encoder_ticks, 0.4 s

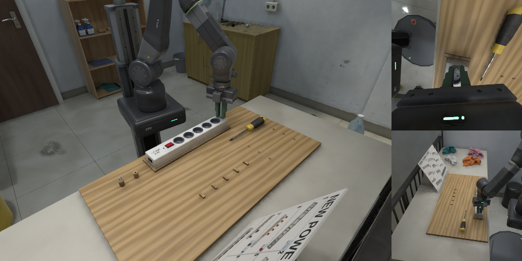R joints -39 29 111 0 40 -78, 381 175 74, 0 0 -100, 89 45 0, 14. Torso joints 424. Base. Camera 1012 -306 556, -71 41 -58, 52 86 -3
1607,2378,3307,2048,2509,1159,14,424,0,0,2048

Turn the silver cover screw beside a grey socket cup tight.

1605,2379,3307,2044,2508,527,14,424,0,0,2048
